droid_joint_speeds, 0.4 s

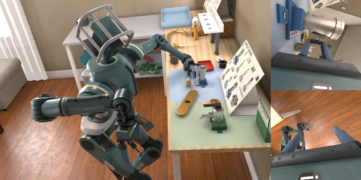R joints 16 124 -2 104 125 -97 10, 317 -450 327, 0 0 -100, 0 -100 0, 110. L joints 67 78 -122 55 27 98 134, 372 486 72, 43 -90 0, 0 0 100, 35. Torso joints 305. Base. Camera 645 -1052 1023, -35 75 -55, 93 34 -13

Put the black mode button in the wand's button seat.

[0.00, 0.00, 0.00, 0.00, 0.00, 0.00, 0.00, 0.00, -0.02, -0.08, 0.02, -0.12, 0.04, 0.04, 0.04, 0.79, 0.000, 0.000, 0.000, 0.000]
